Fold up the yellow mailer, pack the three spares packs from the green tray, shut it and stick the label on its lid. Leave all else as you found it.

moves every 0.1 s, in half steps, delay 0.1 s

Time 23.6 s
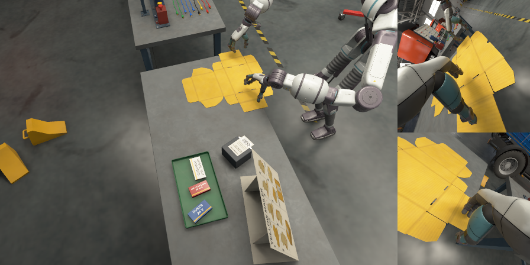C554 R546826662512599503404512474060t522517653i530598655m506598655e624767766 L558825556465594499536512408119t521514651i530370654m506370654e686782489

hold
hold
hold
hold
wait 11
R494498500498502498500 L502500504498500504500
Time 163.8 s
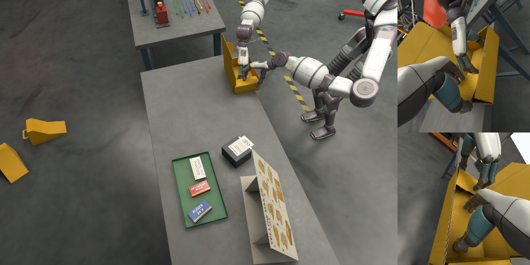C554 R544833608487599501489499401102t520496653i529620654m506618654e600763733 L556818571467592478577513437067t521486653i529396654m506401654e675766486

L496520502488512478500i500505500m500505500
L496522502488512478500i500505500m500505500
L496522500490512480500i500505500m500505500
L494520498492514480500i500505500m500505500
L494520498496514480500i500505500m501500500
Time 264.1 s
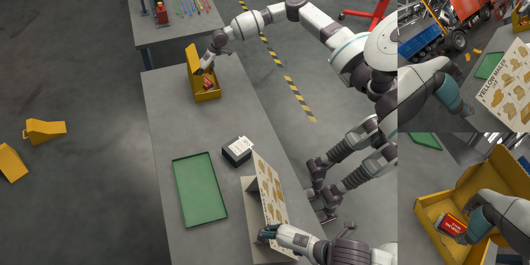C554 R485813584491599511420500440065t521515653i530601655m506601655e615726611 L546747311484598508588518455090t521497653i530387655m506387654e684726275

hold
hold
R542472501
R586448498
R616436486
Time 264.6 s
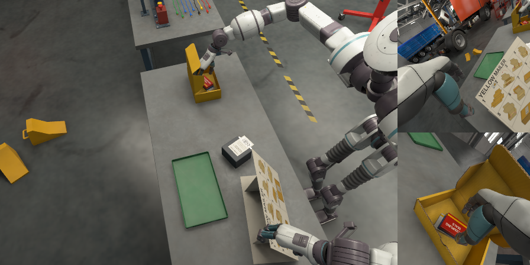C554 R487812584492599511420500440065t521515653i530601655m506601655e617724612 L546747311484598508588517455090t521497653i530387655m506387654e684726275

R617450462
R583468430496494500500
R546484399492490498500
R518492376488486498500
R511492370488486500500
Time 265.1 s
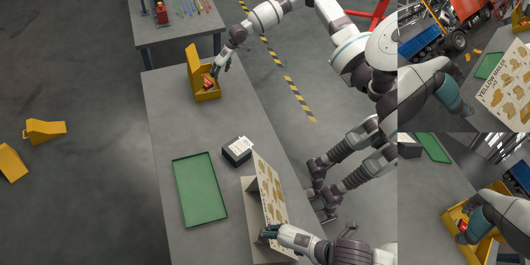C554 R511801571490599509422498438065t521515653i530601655m506601655e634709616 L547746311484598508588518455090t521497653i530387655m506387654e684726275

R509490368488486500500
R511490368488486500500
R511490368488486500500
R511492368488486502500
R509492368488484502500
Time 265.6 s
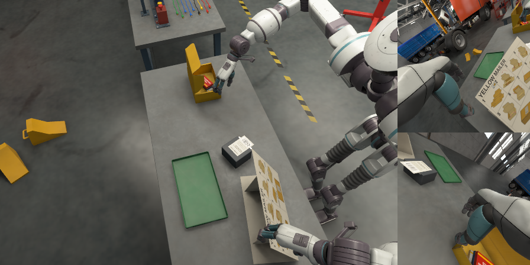C554 R513799538490599499430492429065t521515653i530601655m506601655e626715615 L546747311484598508588518455090t521497653i530387655m506387654e684726275

R509492370488484502500
R509492370488486502500
R508492378488488502500
R506494422492492500500
R503498470496496500500e484506494
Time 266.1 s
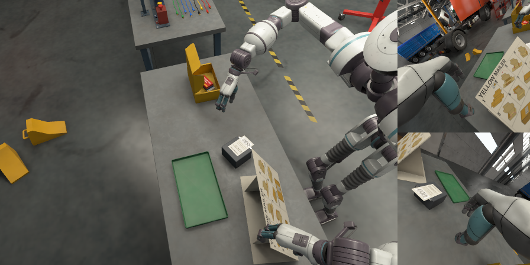C554 R515797504489599488439484422065t521515653i530601655m506601655e613727611 L546747311484598508588517455090t521497653i530387655m506387654e684726275

R500500498
hold
hold
hold
hold
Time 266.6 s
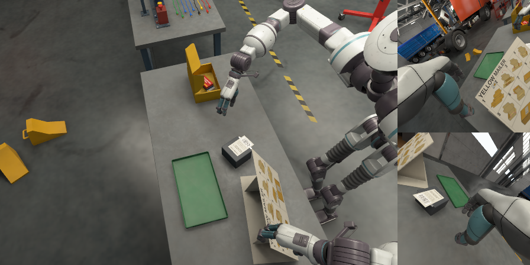C554 R515796500489598486441483422065t521515653i530601655m506601655e611728610 L546747311484598508588518455090t521497653i530387655m506387654e684726275

hold
R498500500
hold
hold
R500500500
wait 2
B500498500
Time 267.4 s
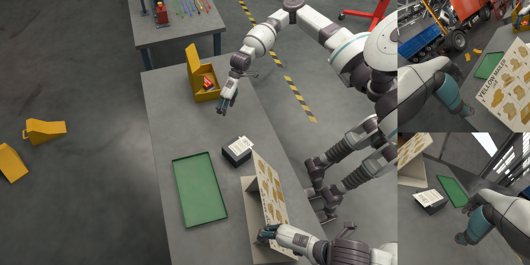C554 R515796500489598486440483422065t521515653i530601655m506601655e611728610 L546747311484598508588518455090t521497653i530387655m506387654e684726275

B499496500
B499493500
B498491500
B498489500
B498487500
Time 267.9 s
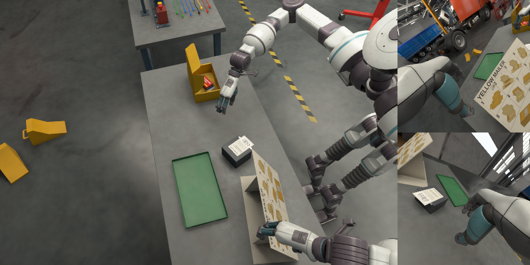C554 R515796503489598486440483422065t521515653i530601655m506601655e611728612 L546747314484598508588518455090t521497653i530387655m506387654e683726278

B498485500
B497483500
B496480500
B496478500
B496476500
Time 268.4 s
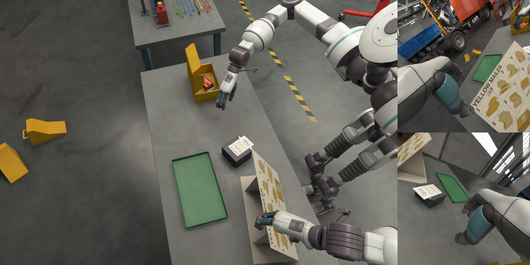C554 R514796512490599486440483422065t521515653i530601655m506601655e610728620 L545747322484598508588518455090t521497653i530387655m506387654e683726286

B496475500
B495473500
B495471500
B495469500
B495468500
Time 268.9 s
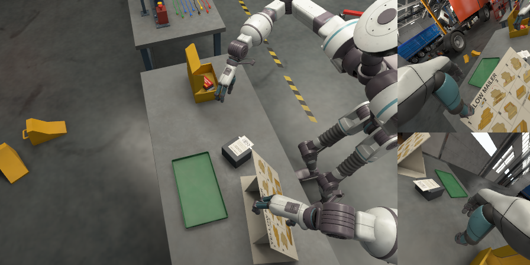C554 R513796526489598486440483422065t521515653i530601655m506601655e610728634 L545747336484598508588518455090t521497653i530387655m506387654e682726299

B494467500
B494465500
B493464501
B493462501
B493461500
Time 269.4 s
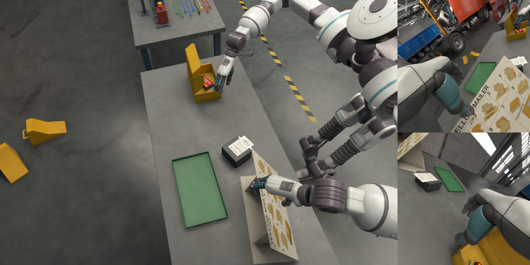C554 R512796545490598486441483421065t521515653i530601655m506601655e608728655 L544747356484598508588518455090t521497653i530387655m506387654e682726321

B493460500
B493460500
B493459500
B493458500
B493457500
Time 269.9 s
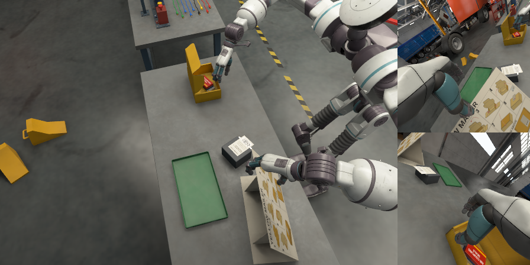C554 R511796564489598486441483421065t521515653i530601655m506601655e607728672 L543747375484598508588518455090t521497653i530387655m506387654e681726337

B493457500
B492457500
B492457500
B492457500
B493457500
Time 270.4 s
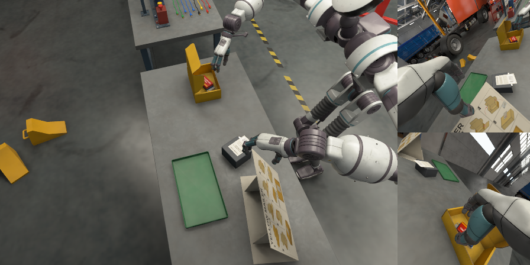C554 R510796587489598486441483421065t521515653i530601655m506601655e606728694 L542747397484598508588518455090t521497653i530387655m506387654e680726360

B493457500
B493457500
B492457500
B493458501
B493459501
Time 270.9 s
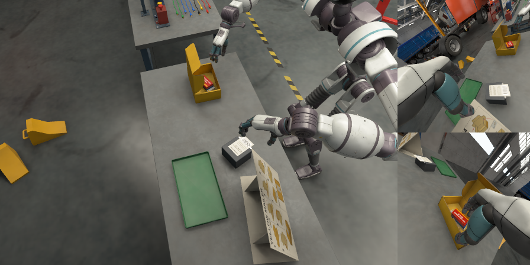C554 R509796609490598486441483421065t521515653i530601655m506601655e605728716 L540747420484598508588518455090t521497653i530387655m506387654e678726382

B493460500
B493460500
B493461500
B493462500
B494464500
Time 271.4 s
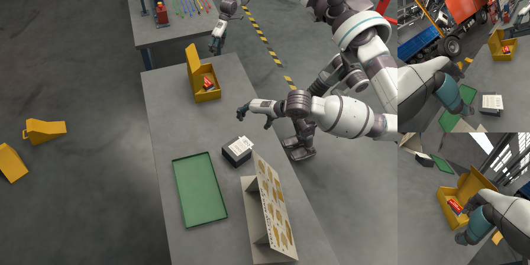C554 R508796629490598486441483421065t521515653i530601655m506601655e603728737 L540747440484598508588518455090t521497653i530387655m506387654e677726403

B494465500
B494467500
B494468500
B495470500
B495471500
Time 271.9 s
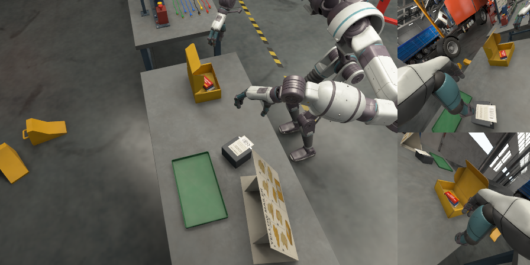C554 R507796647490598486441483421065t521515653i530601655m506601655e603728755 L539747458484598508588518455090t521497653i530387655m506387654e677726421

B495473500
B496475500
B496477500
B496479500
B497481500
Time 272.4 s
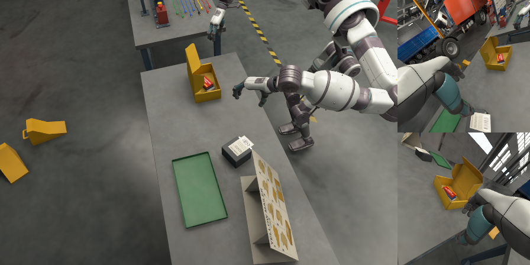C554 R506796660490598486441483421065t521515653i530601655m506601655e602728769 L538747471484598508588518455090t521497653i530387655m506387654e676726434

B497483500
B498485500
B498487500
B498489500
B498491500
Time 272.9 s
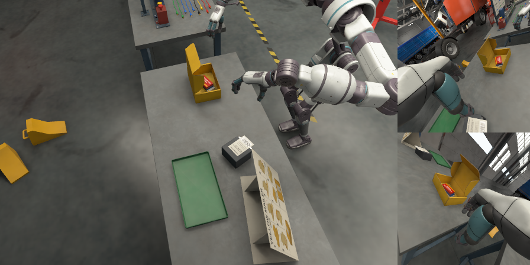C554 R506796668490598486441483421065t521515653i530601655m506601655e601728777 L537747479484598508588518455090t521497653i530387655m506387654e675726443

B499494500
B499496500
hold
hold
hold
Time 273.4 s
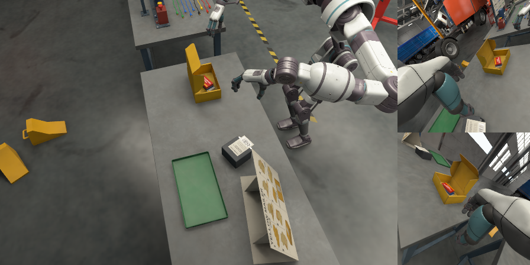C554 R506796670490598486441483421065t521515653i530601655m506601655e601728780 L537747481484598508588518455090t521497653i530387655m506387654e675726446

Lt500501500i500499500
Lt500504501i501495501m501497501
Lt500510501i502491501m502492501
Lt500513499i503491500m503487500
Lt500511498i503490498m502487499
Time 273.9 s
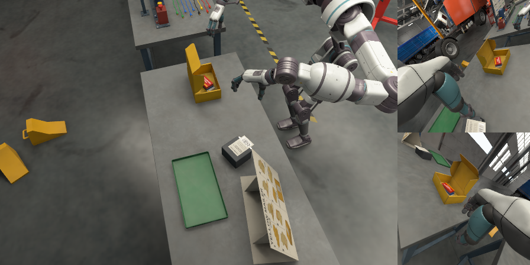C554 R506796670490598486441483421065t521515653i530601655m506601655e601728780 L537747481484598508588518455105t521505654i532379656m507381655e675726446

Li502492498
hold
hold
hold
R484502490500492498500t500496500i500504500m500504500 L465502543498492492500t500497501i500507501m500504500
R466506477502484498500t500493500i500507500m500507500 L430504587498484486500t500494501i500511501m500507500
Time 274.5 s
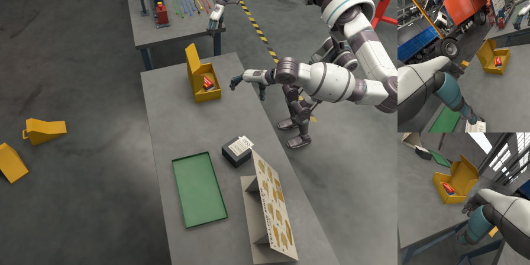C554 R506796670490598486441483421065t521515653i530601655m506601655e601728780 L537747481485599508588517456119t521513652i534370654m509370654e675726446

R453510469502480496500t500491500i500509500m500509500 L404508612498482482500t500491501i500512500m501510500
R451512471502480496500 L400506612496480480500t500490500i500510500m500510500e335544525
R457508471502480496500 L408504610496480482500t500490500i500509500m500511500
R463504471502480498500 L414500610494480484500t500490500i500510500m500511500
R463502471502480498500m500501500 L416502610496480484500t500489500i500511500m500511500
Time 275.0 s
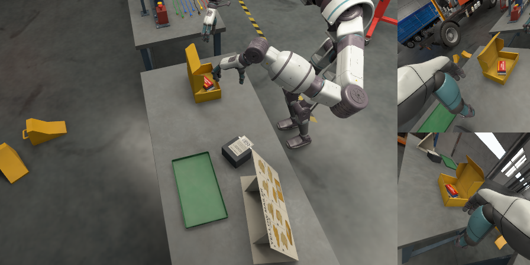C554 R495799663495599487455486412084t521506654i530610655m506610655e588738773 L515748508500600505596501472091t521499653i534389654m509386654e639738451

R459504471502480498500 L412504610496480482500t500489500i500511500m500510500
R457508469502480498500 L408506608496480482500t500489500i500510500m500510500
R459508469502482498500 L408506610496480482500t500489500i500505500m500511500e360484583
R459506471502482498500 L410504610496480484500t500490500i500505500m500505500
R461504471502480498500 L414504608494482484500t500497500i500505500m500505500
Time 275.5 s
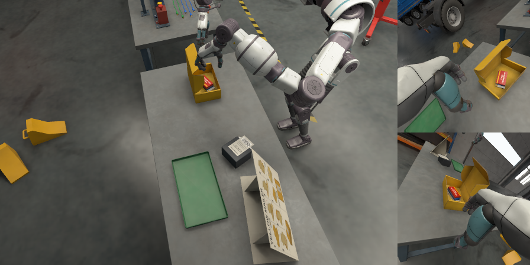C554 R485800656500599488471488405085t521505653i530610655m506611655e574746763 L494750536516599504598484489058t521482653i534403654m509403654e600739469

R461506471504480496500e445516447 L416508606496482484500t500498500m500504500
R459508469504480496500e445512445 L418512602496482484500t500501500i499500500m500501500
R457506469504482498500 L432520585496484488500t501492499i499503499m500503499
R459508469502480498500 L451530569496486490500t500499500i500501500m500501500
R461504471502480498500 L461534559498488492500t500498500
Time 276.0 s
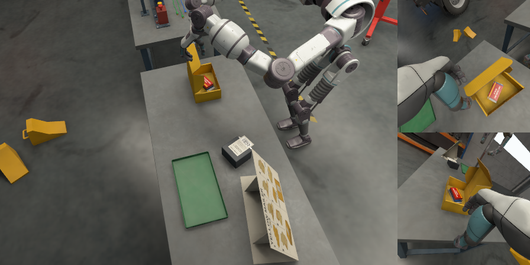C554 R474802649504599491488492401085t521505653i530610655m506611655e560751749 L475753560530595505595470505047t522476653i533408654m509408654e573734495

R461504469502480498500 L463536557498488492500e461496561
R459506469504482498500 L463538557498488492500
R459510469504482498500 L463536559498490492500
R459508471504480498500 L461536561498490492500
R463508473504482498500 L465534555498490492500
